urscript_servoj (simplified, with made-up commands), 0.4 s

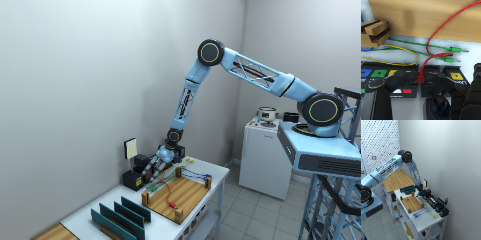R joints 3 59 -2 102 -12 -4 -68, 803 -70 75, 38 -5 -92, 24 97 5, 14, tips 0 -20 157, 30 124 158, 0 17 160, -30 126 155. Torso joints 756. Camera 382 921 710, 27 -92 -28, -96 -29 1
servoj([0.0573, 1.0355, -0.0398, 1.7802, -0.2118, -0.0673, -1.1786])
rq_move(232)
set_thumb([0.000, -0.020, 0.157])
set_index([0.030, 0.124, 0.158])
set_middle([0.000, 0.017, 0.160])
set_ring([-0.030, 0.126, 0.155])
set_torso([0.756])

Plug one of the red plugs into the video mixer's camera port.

servoj([0.0588, 1.0390, -0.0442, 1.7820, -0.2132, -0.0746, -1.1792])
rq_move(255)
set_thumb([0.000, 0.001, 0.145])
set_index([0.030, 0.124, 0.157])
set_middle([0.000, -0.015, 0.137])
set_ring([-0.030, 0.125, 0.156])
